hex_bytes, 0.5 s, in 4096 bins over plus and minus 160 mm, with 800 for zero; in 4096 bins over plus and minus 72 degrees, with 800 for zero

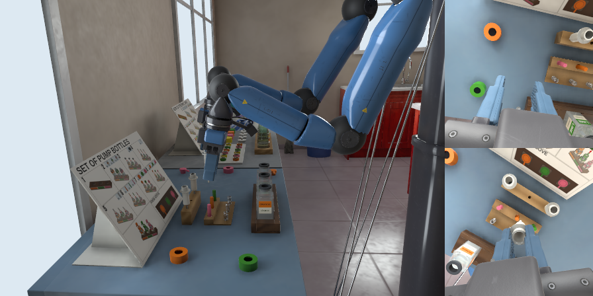R -61 272 1042, -22 97 -13, -57 -2 82, 19. L -45 290 846, -21 98 3, 11 0 99, 40. Base. Camera 499, -1 26 97, 100 5 0

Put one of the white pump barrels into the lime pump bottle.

33F4C64927CB8B88CAE81800800800800800800923800800800
